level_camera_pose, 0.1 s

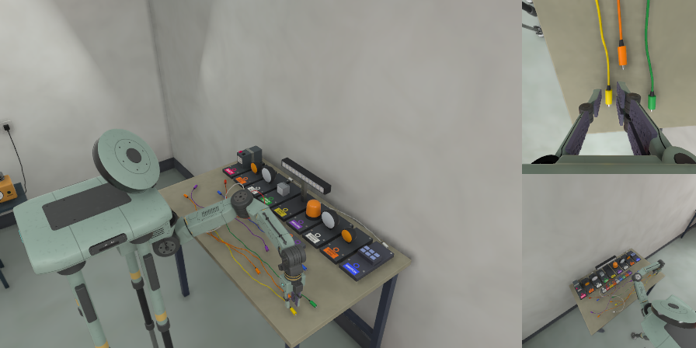R 99 1255 1017, -1 100 0, 87 0 50, 24. Base. Camera 1301, -1 55 84, 100 1 0
R525814504499600500587500550024 B500500500

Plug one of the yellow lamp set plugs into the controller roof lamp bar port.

R525818504
